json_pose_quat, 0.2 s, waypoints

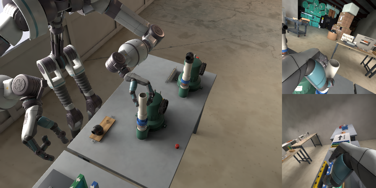R 663 -499 418, 74 21 -64, 26 -96 -1, 35, tips 21 20 153, 22 96 155, 9 55 93. L 669 -25 276, 56 -49 -67, -66 -75 0, 33, tips 22 -30 153, 34 -83 154, 9 -84 155. Base. Camera 1171 -657 1125, -45 55 -70, 77 64 1
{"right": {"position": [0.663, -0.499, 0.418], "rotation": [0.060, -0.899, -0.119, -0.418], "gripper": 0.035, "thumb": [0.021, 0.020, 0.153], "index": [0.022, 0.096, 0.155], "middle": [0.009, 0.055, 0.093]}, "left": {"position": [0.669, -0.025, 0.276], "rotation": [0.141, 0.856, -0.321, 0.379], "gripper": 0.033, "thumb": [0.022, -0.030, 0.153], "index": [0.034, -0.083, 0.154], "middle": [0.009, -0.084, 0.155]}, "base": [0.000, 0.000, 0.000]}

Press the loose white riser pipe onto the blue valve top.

{"right": {"position": [0.663, -0.498, 0.418], "thumb": [0.022, 0.020, 0.153], "middle": [0.009, 0.054, 0.093]}, "left": {"position": [0.669, -0.025, 0.269], "gripper": 0.018, "thumb": [0.026, -0.075, 0.135], "index": [0.030, -0.061, 0.147], "middle": [0.008, -0.061, 0.145]}}
